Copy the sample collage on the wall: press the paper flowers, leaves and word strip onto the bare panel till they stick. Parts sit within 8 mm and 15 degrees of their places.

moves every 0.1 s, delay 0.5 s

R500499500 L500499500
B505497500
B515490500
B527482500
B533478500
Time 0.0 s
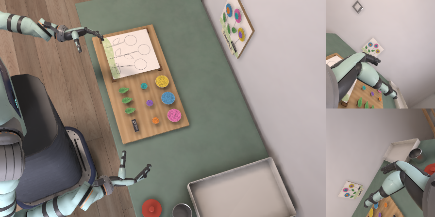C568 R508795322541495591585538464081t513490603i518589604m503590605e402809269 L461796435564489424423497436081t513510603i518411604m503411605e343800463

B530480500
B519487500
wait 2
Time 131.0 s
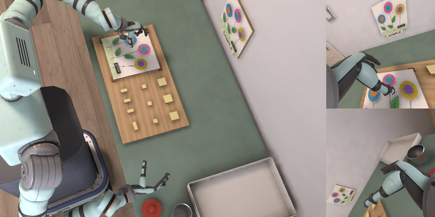C568 R525815319541495591585538464081t513490603i518589604m503590605e420826263 L505823464529592472428501431048t513502604i513419604m505464562e409780491

hold
hold
hold
hold
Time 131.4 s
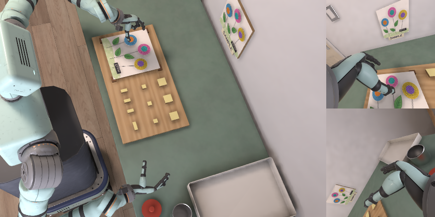C568 R526815319541495591585538464081t513490603i518589604m503590605e420826263 L504820465529591470428500430048t513502604i513419604m505464562e406777492

hold
hold
hold
hold
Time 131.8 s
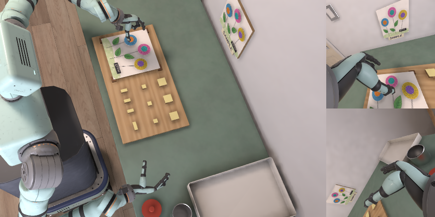C568 R525815319541495591585538464081t513490603i518589604m503590605e420826263 L504820465529591470428500430048t513502604i513419604m505464562e406777492

hold
hold
hold
hold
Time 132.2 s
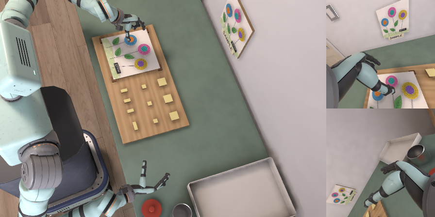C568 R526815319541495591585538464081t513490603i518589604m503590605e420826263 L504820465529591470428500430048t513502604i513419604m505464562e406777492

done
